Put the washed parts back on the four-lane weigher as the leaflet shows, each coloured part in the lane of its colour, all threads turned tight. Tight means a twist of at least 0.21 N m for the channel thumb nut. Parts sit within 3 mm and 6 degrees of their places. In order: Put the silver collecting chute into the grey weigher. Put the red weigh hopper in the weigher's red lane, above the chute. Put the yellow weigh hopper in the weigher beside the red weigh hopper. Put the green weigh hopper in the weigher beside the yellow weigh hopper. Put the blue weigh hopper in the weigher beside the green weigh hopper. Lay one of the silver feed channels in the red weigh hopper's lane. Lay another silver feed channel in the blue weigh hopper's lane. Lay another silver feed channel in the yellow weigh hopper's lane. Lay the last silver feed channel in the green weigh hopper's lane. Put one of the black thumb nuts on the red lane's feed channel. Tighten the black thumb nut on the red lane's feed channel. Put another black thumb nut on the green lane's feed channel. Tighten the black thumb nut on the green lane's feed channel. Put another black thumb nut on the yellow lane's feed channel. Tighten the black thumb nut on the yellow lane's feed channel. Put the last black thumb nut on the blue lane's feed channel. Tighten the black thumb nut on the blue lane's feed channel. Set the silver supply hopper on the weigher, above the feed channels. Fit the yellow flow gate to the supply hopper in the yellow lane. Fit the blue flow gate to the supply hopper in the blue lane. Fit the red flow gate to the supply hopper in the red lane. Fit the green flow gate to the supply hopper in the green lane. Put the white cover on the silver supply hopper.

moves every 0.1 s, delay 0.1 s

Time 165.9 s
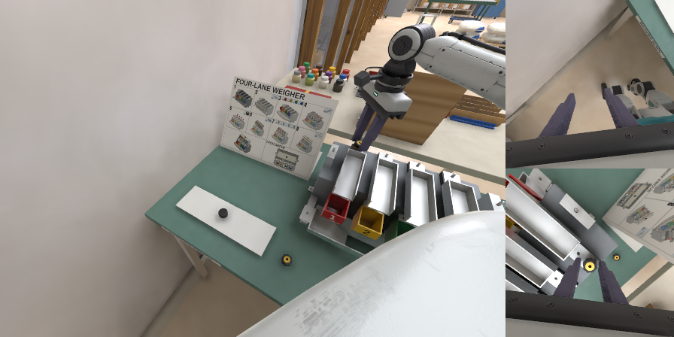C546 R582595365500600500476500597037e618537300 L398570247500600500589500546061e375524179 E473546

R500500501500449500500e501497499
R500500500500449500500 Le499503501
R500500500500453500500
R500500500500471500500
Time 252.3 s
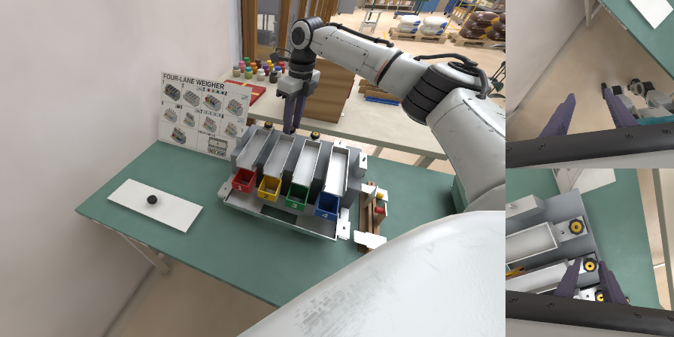C546 R533595385500600500561500580037e579537327 L398570247500600500589500546061e375524179 E473546

R500500500500448500500e501498500
R500500500500448500500
R500500500500448500500
R500501500500448500500
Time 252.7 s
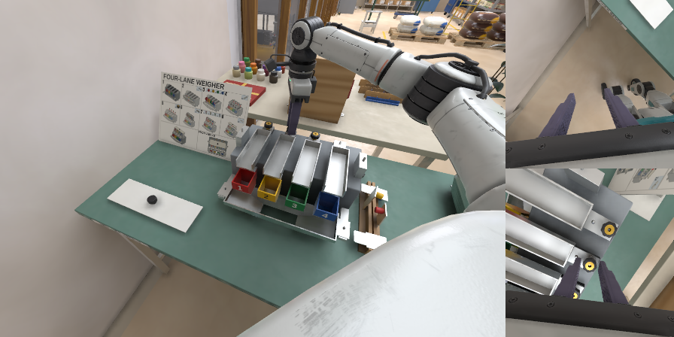C546 R533595385500600500487500599037e579537327 L398570247500600500589500546061e375524179 E473546

R500500500500448500500e502497500
R500500500500448500500
R500500500500448500500
R500500500500448500500
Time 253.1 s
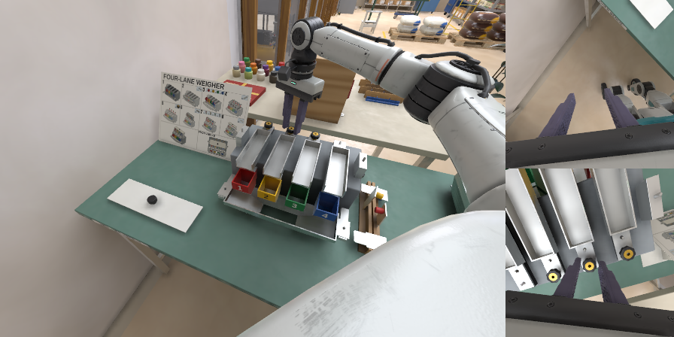C546 R533596385500600500420500561037e579537327 L398570247500600500589500546061e375524179 E473546

R500500501500448500500
R500500500500448500500e502498500
R500500500500452500500
R500499500500470500500
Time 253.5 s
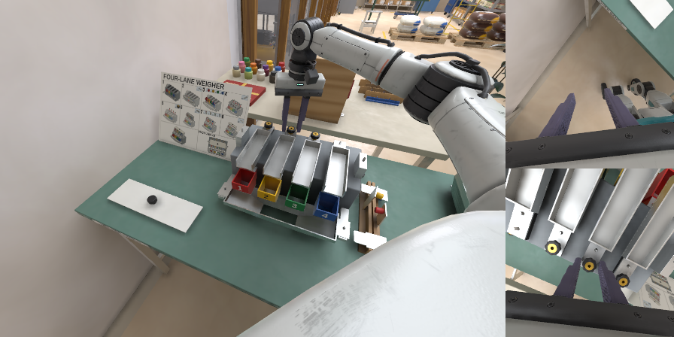C546 R533596385500600500401500489037e580536327 L398570247500600500589500546061e375524179 E473546

R500500500500489501500
hold
hold
R500500500500501500494
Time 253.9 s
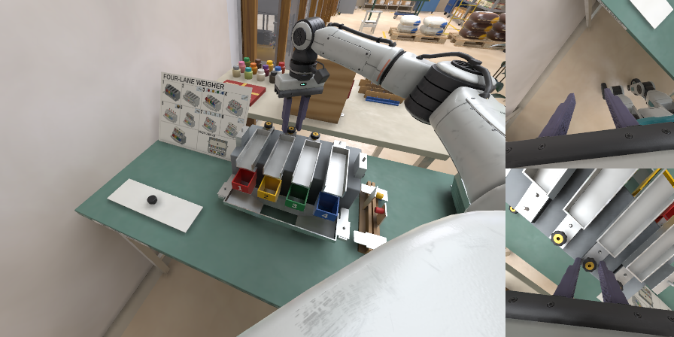C546 R533595385499600500402499479037e580537327 L398570247500600500589500546061e375524179 E473546

hold
R500500500
hold
R500500500500500500494
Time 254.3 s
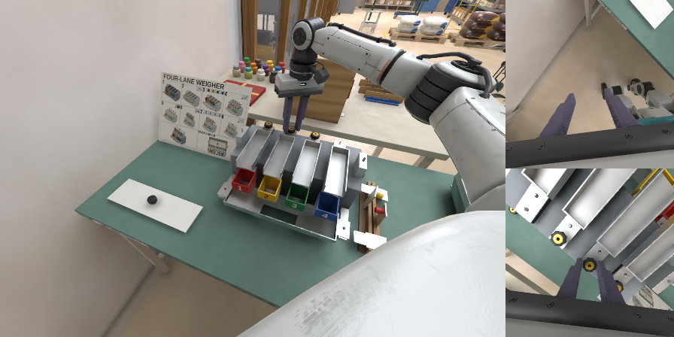C546 R533595385499600500402499480031e580537327 L398570247500600500589500546061e375524179 E473546

hold
R499500500500500500494
hold
R499500500500503500500
R500501500500521500500
R500501500500541500500
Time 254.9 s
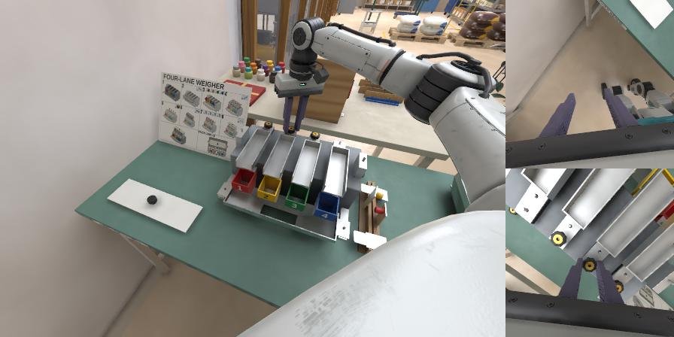C546 R533596385499600500401499485028e580537327 L398570247500600500589500546061e375524179 E473546

R500501500500551500500e500499501
R499501500500552500500
R499501500500552500500
R499501500500552500500
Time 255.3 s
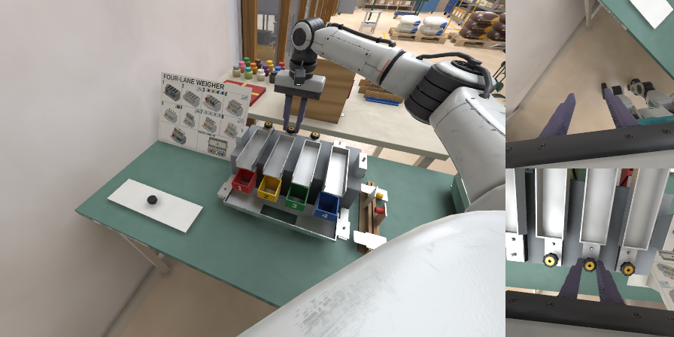C546 R533596385500600501418500557028e580537327 L398570247500600500589500546061e375524179 E473546

R500501500500552500500e499500501
R500501500500552500500
R499501500500552500500
R499501500500552500500e499499501
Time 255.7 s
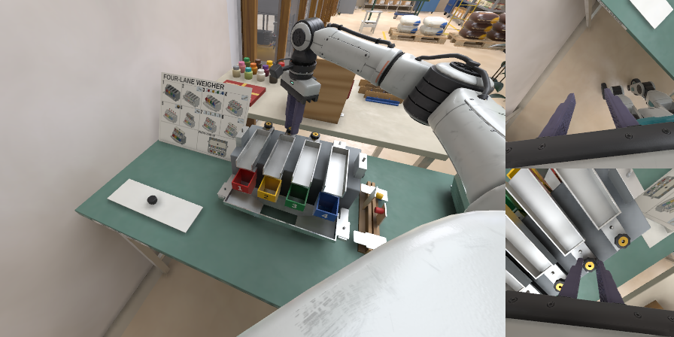C546 R533596385500600501482499598028e580538327 L398570247500600500589500546061e375524179 E473546

R499501500500552500500
R499501500500552500500
R499501500500552500500
R499501500500552500500
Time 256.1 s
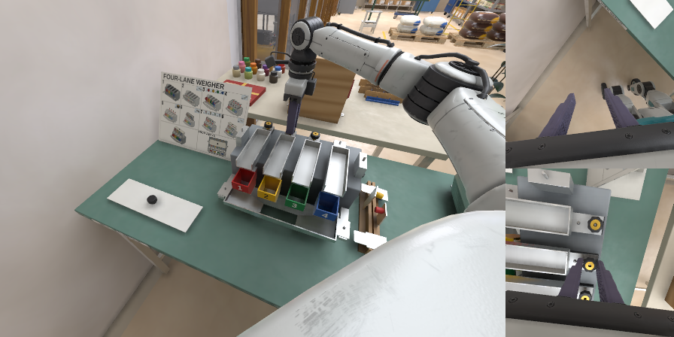C546 R533595385501600500556499583028e579537327 L398570247500600500589500546061e375524179 E473546

R499501500500552501500e501499500
R499501500500552501500
R499501500500552501500
R499501500500552501500
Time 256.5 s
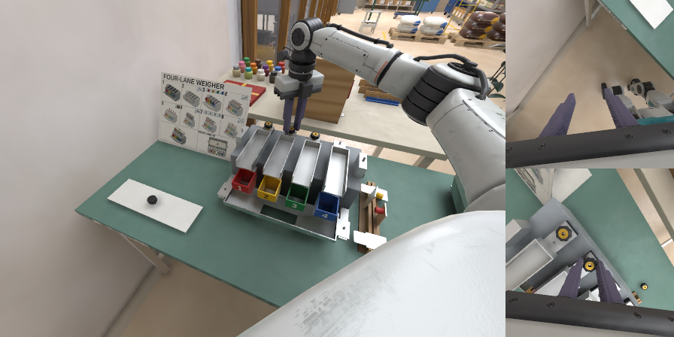C546 R533596385501600500598499518028e579538327 L398570247500600500589500546061e375524179 E473546

R499501500500552501500
R499501500500552501500e502498500
R499501500500552501500
R499501500500552501500
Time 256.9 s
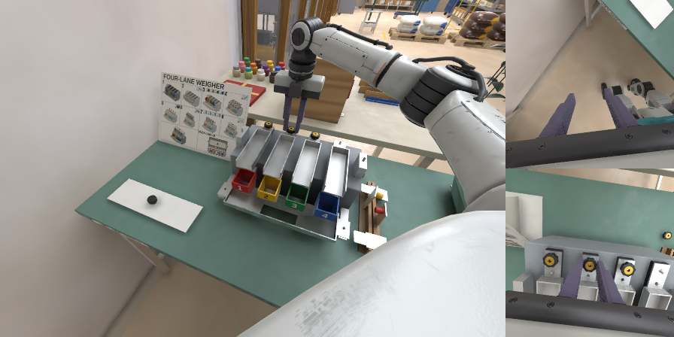C546 R533595385500600500583499444028e579537327 L398570247500600500589500546061e375524179 E473546

R499501500500552501500
R499501500500552500500
R499500500500552500500
R500500500500552500500e502499499
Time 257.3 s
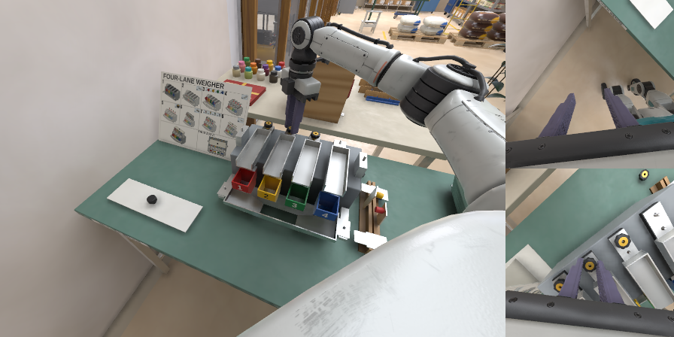C546 R533595385500600499519499402028e579539327 L398569247500600500589500546061e375524179 E473546

R500500500500552500500
R500500500500549500500
R499500500501531500500
hold
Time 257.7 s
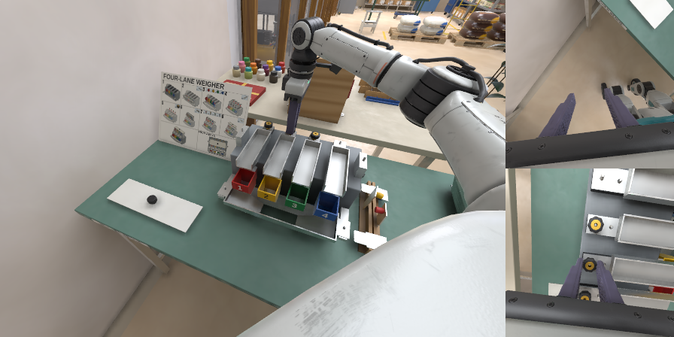C546 R533595385500600500449500414028e579539327 L398570247500600500589500546061e375524179 E473546

hold
R500500500500500500500
hold
hold
R499500500500500500510
R499500500500500500509
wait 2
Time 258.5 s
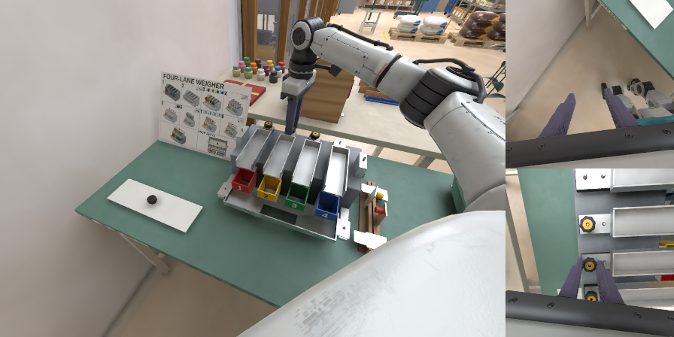C546 R533595385500600500445500416028e579539327 L398570247500600500589500546061e375524179 E473546

hold
hold
R501500500500496500500
R501500500500478500500
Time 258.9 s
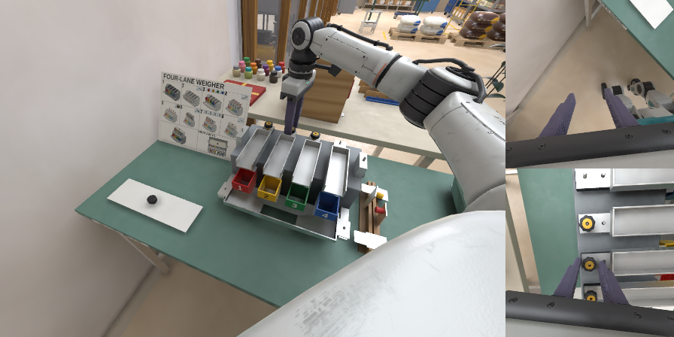C546 R533595385500600500447500415037e579539327 L398570247500600500589500546061e375524179 E473546

R501500500500459500500
R500500500500450500500
R500500500500448500500e501495500
R500500500500448500500
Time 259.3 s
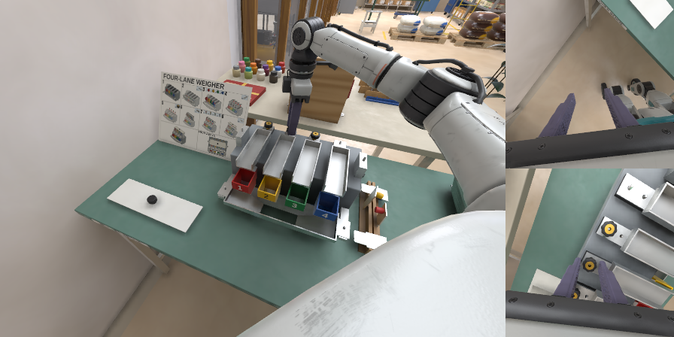C546 R533595385500600500513500401037e579538327 L398570247500600500589500546061e375524179 E473546

R500500500500448500500
R500500500500448500500
R500500500500448500500
R501500500500448500500
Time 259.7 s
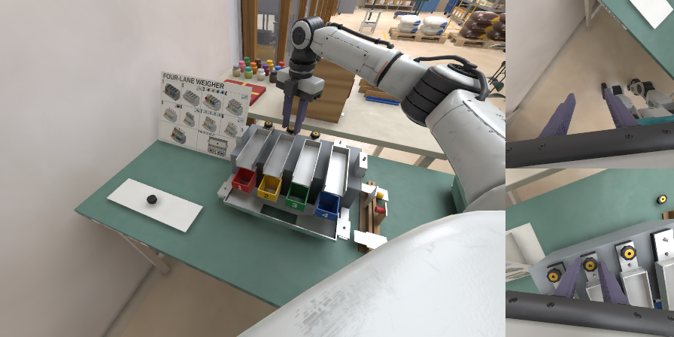C546 R533595385500600500580500439037e579538327 L398569247500600500589500546061e375524179 E473546

R501500500500448500500e501496500
R500500500500448500500
R500500500500448500500
R500501500500448499500
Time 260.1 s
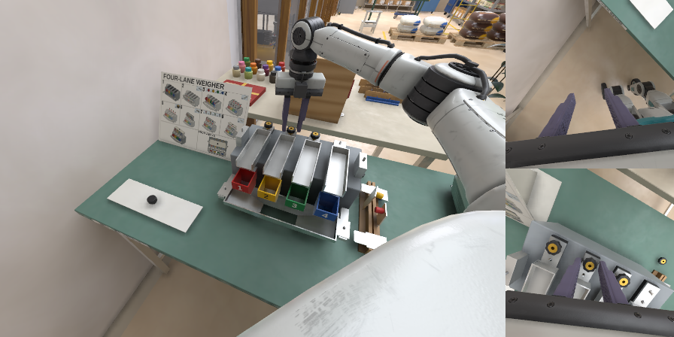C546 R533596385500600500599500513037e579538327 L398570247500600500589500546061e375524179 E473546

R500500500500448500500
R499499500500448500500
R500500500500452500500e501496500
R500500500500470500500
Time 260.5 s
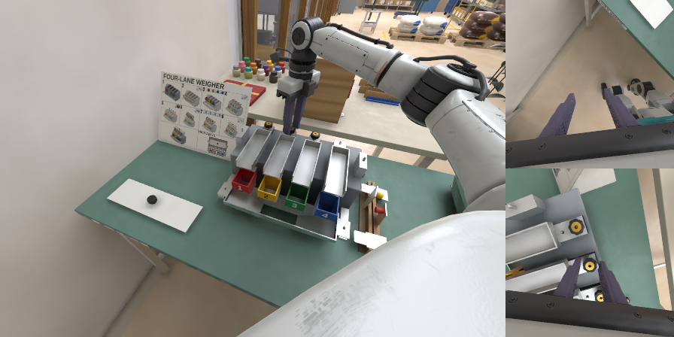C546 R533596385500600500562500578037e579537327 L398570247500600500589500546061e375524179 E473546

R500500500500489500500
R500500500
hold
R500500500500501500494
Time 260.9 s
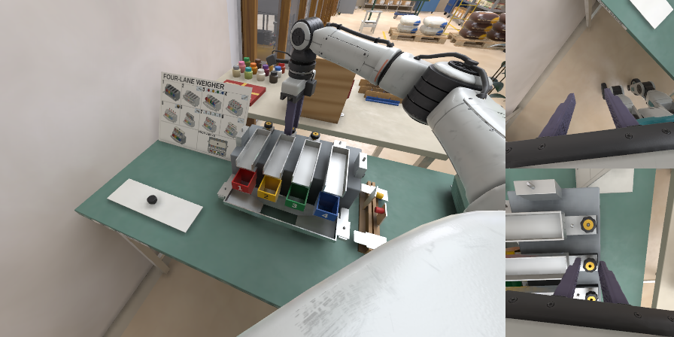C546 R533596385500600500554500584037e579537327 L398570247500600500589500546061e375524179 E473546

hold
hold
hold
hold
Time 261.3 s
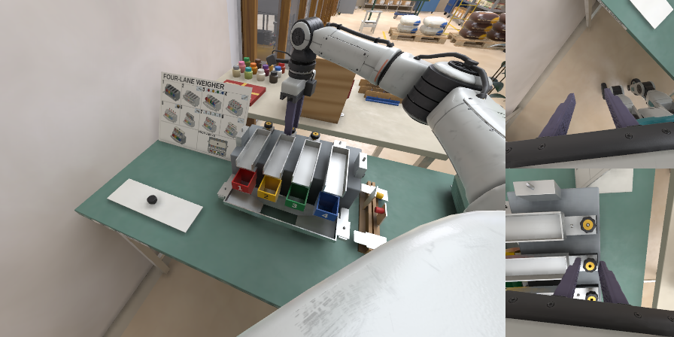C546 R533596385500600500555500584031e579537327 L398570247500600500589500546061e375524179 E473546

R500500500500500500494
hold
R500500500500500500494
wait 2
R500500500500503500500
R500500500500522500500
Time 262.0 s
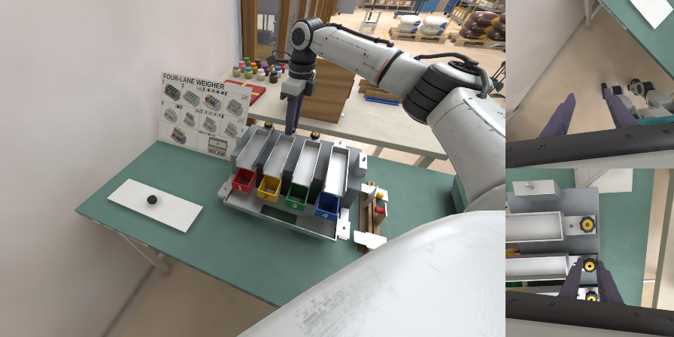C546 R533596385500600500555500583028e579537327 L398570247500600500589500546061e375524179 E473546

R500500500500543500500
R500500500500553500500
R500500500500554500500
R500500500500554500500e501498500
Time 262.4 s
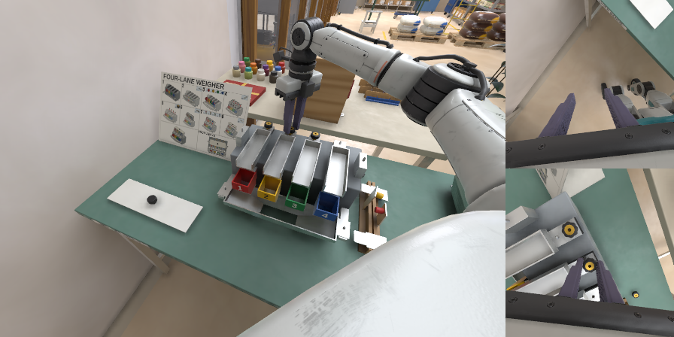C546 R533596385500600500594500535028e579538327 L398570247500600500589500546061e375524179 E473546

R500500499500554500500
R500500499500555500500
R499500499500555500500
R499500500500554500500
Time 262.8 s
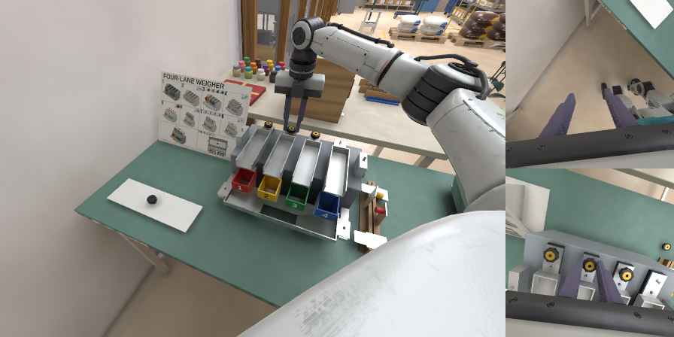C546 R533595385500600500589500455028e579538327 L398570247500600500589500546061e375524179 E473546

R499500500500554500500e500499500
R499500500500554500500
R499500500500551500500
R500500500500533500500
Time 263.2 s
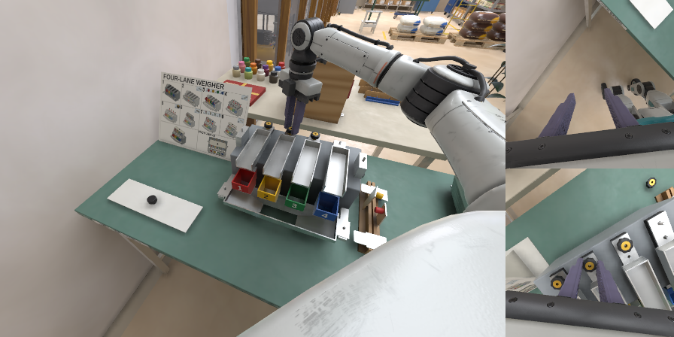C546 R533596385500600500531500405029e579539327 L398570247500600500589500546061e375524179 E473546

R500500500500513500504
hold
hold
R500500500500501500504
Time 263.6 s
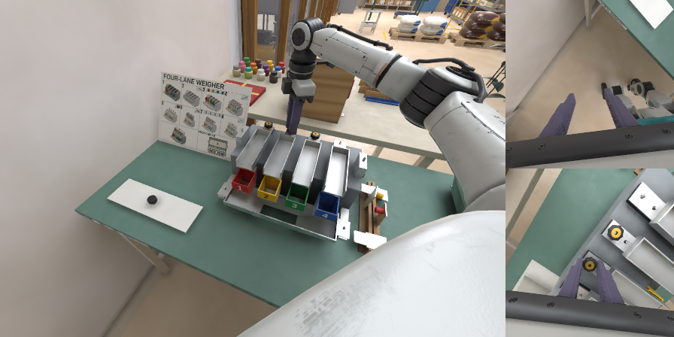C546 R533596385500600500511500401029e579539327 L398570247500600500589500546061e375524179 E473546

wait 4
R501500500500511500500
R501500500500520500500
R500500500500515500500
R500500500500506500500
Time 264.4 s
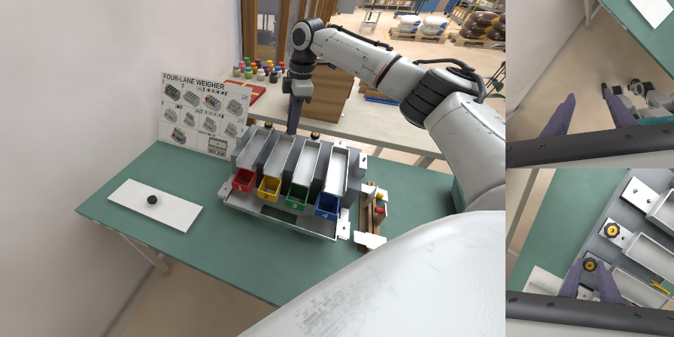C546 R533596385500600500494500400029e579539327 L398570247500600500589500546061e375524179 E473546

hold
hold
R500500500500511500500
R500500500500520500500
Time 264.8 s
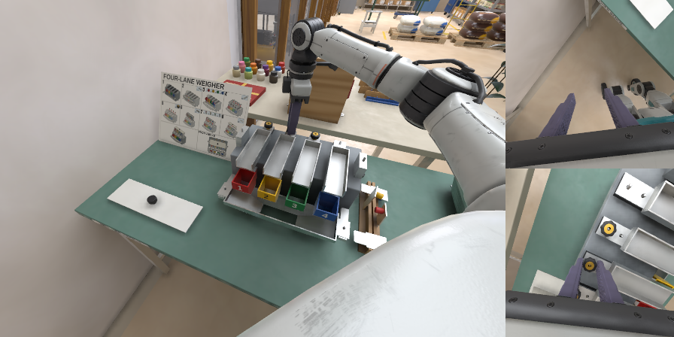C546 R533596385500600500490500400029e579539327 L398570247500600500589500546061e375524179 E473546

R500500500500516500500
hold
hold
R500500500500501500513
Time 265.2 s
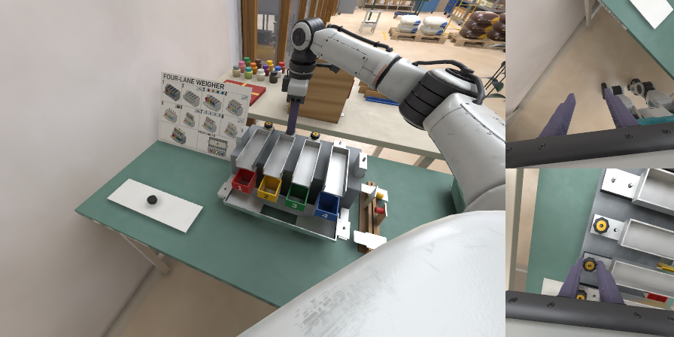C546 R533596385500600500473500404029e579540327 L398570247500600500589500546061e375524179 E473546

hold
hold
hold
hold
hold
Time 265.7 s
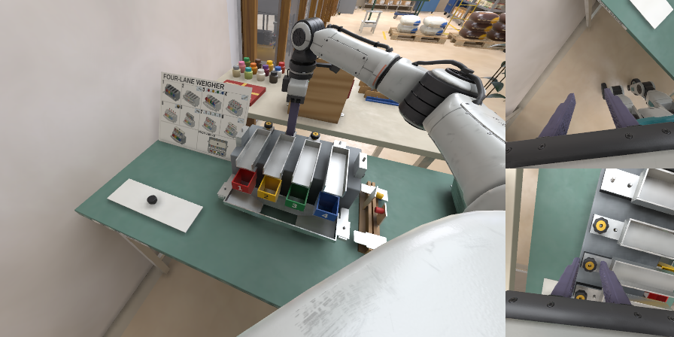C546 R533596385500600500473500404042e579540327 L398570247500600500589500546061e375524179 E473546

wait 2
R500493500
R502485500500497500500e501491500
R509484499500485500500e507490498
R517488498500473500500e512493496
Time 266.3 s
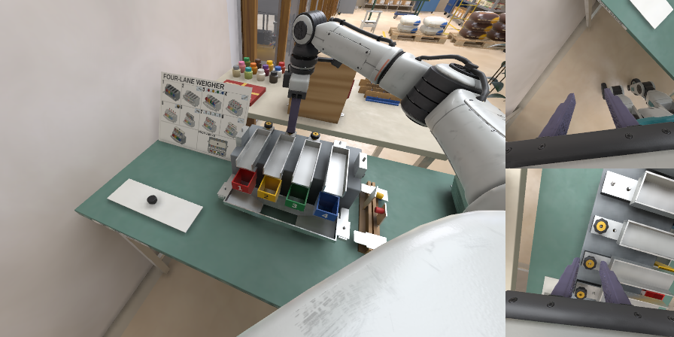C546 R535591385500600500482500402042e580537326 L398570247500600500589500546061e375524179 E473546

R523491497500463500500
R528491497500455500500
R530492497500451500500
R530493496500450500500
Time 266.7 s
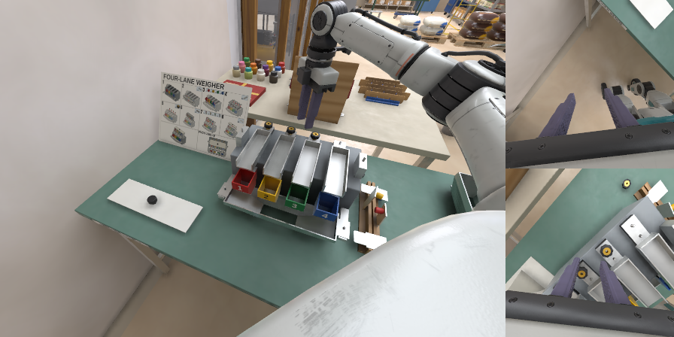C546 R546587384499600500544500410042e588536323 L398570247500600500589500546061e375524179 E473546

R530495496500450500500
R530496497500450499500e517495490
R530498497500450499500
R530498497500450499500
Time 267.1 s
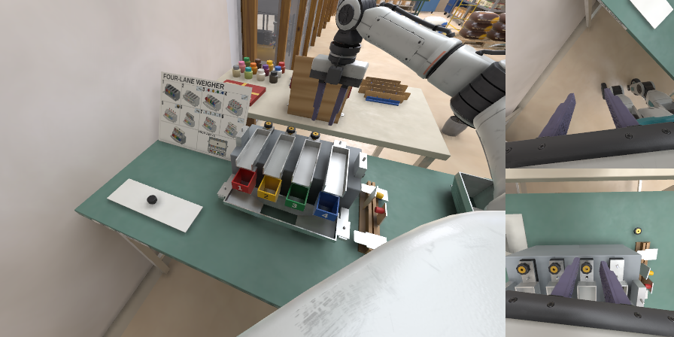C546 R559585382500600500594500465042e597534319 L398570247500600500589500546061e375524179 E473546

R531500496499450499500
R531501497499450500500
R530501497500449500500
R530502497500449500500
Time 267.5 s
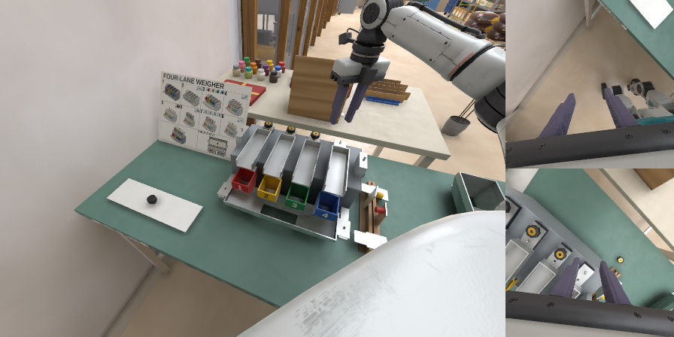C546 R573585381500600500592500539042e603535314 L398570247500600500589500546061e375524179 E473546

R530503497500450499500e513498489
R530504497500450499500e514498487
R530505496500450500500e513499488
R530507497500450500500
